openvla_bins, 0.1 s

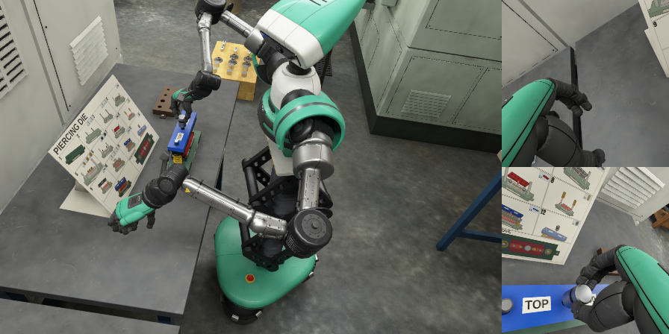R -245 -179 1286, -11 70 71, -79 -50 37, 20, tips 16 31 124, 24 66 125, 7 67 125, -10 42 56, -22 42 51. L -303 153 941, -11 70 71, 98 -2 18, 54, tips 15 -12 124, 24 -81 126, 6 -82 126, -10 -40 66, -21 -39 59. Base. Camera 1849, 11 -70 -70

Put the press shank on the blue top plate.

128 128 128 129 127 128 15 128 128 128 128 128 128 128 128 128 128 128 128 128 128 128 128 128 128 128 128 128 145 128 128 128 128 128 128 128 128 128 128 128 128 128 128 128 128 128 128
